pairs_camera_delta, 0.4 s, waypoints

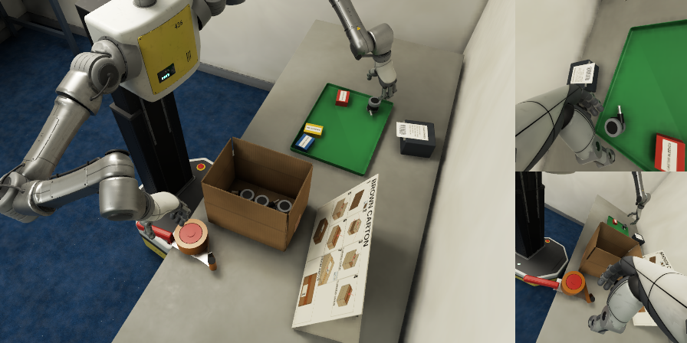R -244 138 1033, -11 69 71, 67 -48 57, 60, tips 12 13 134, 25 89 135, 6 89 136, -11 89 131. L 463 -331 1576, -4 19 98, -54 -83 14, 74, tips 11 -6 133, 25 -96 135, 6 -96 135, -11 -97 132. Base. Camera 1992, -1 -60 -80

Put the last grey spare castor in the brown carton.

R: position x=+0 y=+0 z=+0 thumb thumb_x=+0 thumb_y=+0 thumb_z=+0 index index_x=+0 index_y=+0 index_z=+0 middle middle_x=+0 middle_y=+0 middle_z=+0 ring ring_x=+0 ring_y=+0 ring_z=+0 | L: position x=+20 y=+8 z=+32 rotation rx=+0.0 ry=+0.7 rz=-0.1 grip=+1 thumb thumb_x=+0 thumb_y=+1 thumb_z=+0 index index_x=+0 index_y=+0 index_z=+0 ring ring_x=+0 ring_y=+0 ring_z=+0 | base forward=+0 left=+0 turn_left=+0.0
